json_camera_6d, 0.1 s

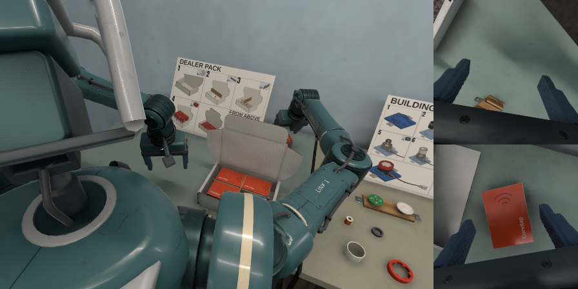R 270 -55 927, -8 44 90, 99 -4 11, 85. L -143 59 676, -6 63 77, -99 3 -11, 90. Base. Camera 1387, 4 -77 -63
{"right": {"position": [0.270, -0.055, 0.927], "rotation": [-0.088, -0.898, 0.430, 0.993, -0.043, 0.113], "gripper": 0.085}, "left": {"position": [-0.143, 0.059, 0.676], "rotation": [0.093, 0.774, -0.626, -0.994, 0.035, -0.105], "gripper": 0.090}, "base": [0.000, 0.000, 0.000]}

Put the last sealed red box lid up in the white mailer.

{"right": {"position": [0.269, -0.044, 0.937], "rotation": [-0.088, -0.899, 0.429, 0.993, -0.043, 0.112], "gripper": 0.085}, "left": {"position": [-0.143, 0.059, 0.676], "rotation": [0.094, 0.774, -0.626, -0.994, 0.035, -0.105], "gripper": 0.090}, "base": [0.000, 0.000, 0.000]}
